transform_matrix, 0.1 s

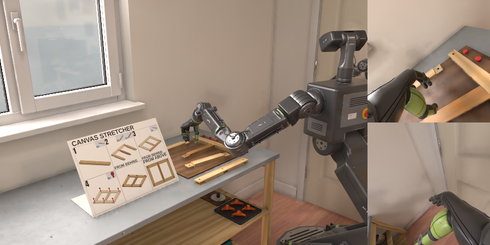R 418 -353 289, 35 71 -61, 80 -57 -21, 96, tips 15 -12 123, 21 106 124, 4 106 125, -13 107 122, -28 104 102. L 516 505 69, 0 0 -100, -95 -30 0, 46, tips 15 -16 124, 24 -77 126, 6 -78 125, -10 -40 66, -22 -39 60. Base. Camera -1043 1278 712, 86 -41 -30, -43 -90 -2
right matrix: 0.493 0.796 0.350 0.418 0.415 -0.569 0.710 -0.353 0.765 -0.205 -0.611 0.289; gripper: 0.096; thumb: 0.015 -0.012 0.123; index: 0.021 0.106 0.124; middle: 0.004 0.106 0.125; ring: -0.013 0.107 0.122; little: -0.028 0.104 0.102
left matrix: 0.304 -0.953 0.001 0.516 -0.953 -0.304 0.002 0.505 -0.002 -0.001 -1.000 0.069; gripper: 0.046; thumb: 0.015 -0.016 0.124; index: 0.024 -0.077 0.126; middle: 0.006 -0.078 0.125; ring: -0.010 -0.040 0.066; little: -0.022 -0.039 0.060
base: 0.000 0.000 0.000

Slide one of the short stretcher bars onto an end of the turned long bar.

right matrix: 0.493 0.797 0.349 0.419 0.415 -0.568 0.710 -0.353 0.765 -0.206 -0.611 0.289
left matrix: 0.304 -0.953 0.004 0.553 -0.953 -0.304 0.003 0.548 -0.002 -0.005 -1.000 0.070; index: 0.024 -0.078 0.126; little: -0.021 -0.039 0.059
